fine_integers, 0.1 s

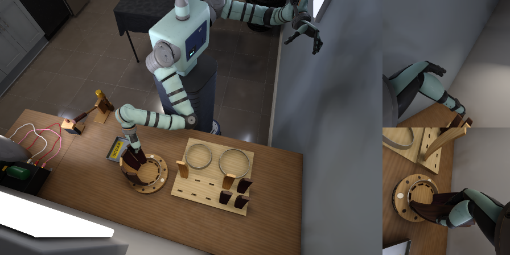R 95 -593 211, -29 -28 -92, 90 -41 -16, 8, tips 14 23 105, 18 44 105, 7 43 106. L 540 -20 604, -4 -98 -22, -99 7 -15, 81, tips 13 10 103, 18 -89 104, 3 -89 105. Base. Camera 581 -717 1115, -31 37 -88, 82 57 -5
9529,-59312,21123,25017,16630,-6194,792,1372,2270,10484,1803,4377,10507,709,4267,10563,53970,-2003,60351,12396,-15152,11757,8060,1269,1025,10333,1784,-8897,10428,341,-8946,10526,0,0,0

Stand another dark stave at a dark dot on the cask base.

9503,-59289,20794,25018,16639,-6190,0,1399,3832,10062,1737,3867,10306,409,3368,9963,53962,-1938,60342,12396,-15153,11754,8060,1268,1024,10334,1784,-8896,10429,341,-8945,10527,-5,-5,2
